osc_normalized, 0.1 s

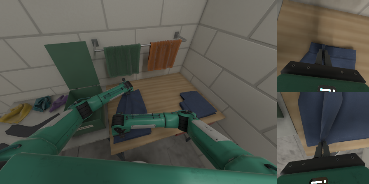R 359 132 858, 0 0 -100, 34 -94 0, 5. L 784 170 847, 47 17 -87, 33 -94 -1, 6. Base. Camera 136 7 1554, 68 5 -73, 7 -100 0

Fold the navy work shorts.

[-0.007, 0.012, -0.012, 0.000, 0.000, 0.000, 0.92, 0.000, 0.006, -0.006, 0.000, 0.000, 0.000, 0.92, 0.000, 0.000, 0.000]
